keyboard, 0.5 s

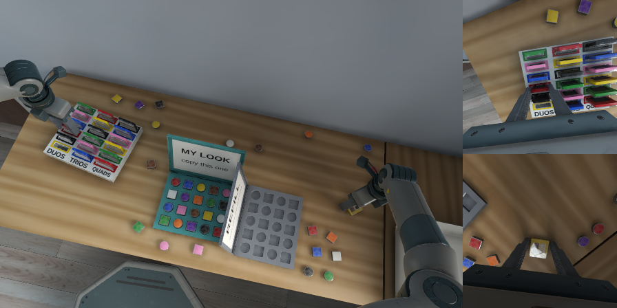R 468 965 231, 0 100 0, 90 0 44, 58. L -457 923 448, 0 100 -1, 93 0 -37, 45. Camera 978, 7 93 37, 100 -7 0

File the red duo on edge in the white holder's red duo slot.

R> f1 x24 L> d1 z15
